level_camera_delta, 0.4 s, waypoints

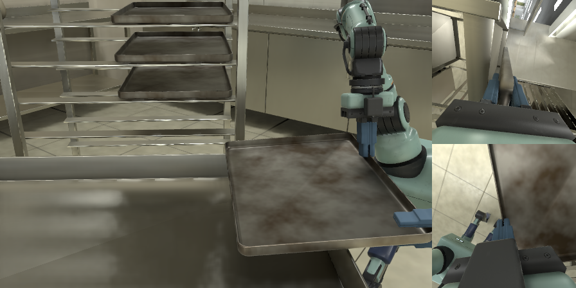R 321 363 818, 6 97 -24, -100 5 -3, 3. L 292 379 553, -100 6 5, -6 -100 -1, 24. Camera 1297, 0 39 92, 100 0 0

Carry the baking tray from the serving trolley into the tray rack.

R575496579498498506497 L577491579499500507476
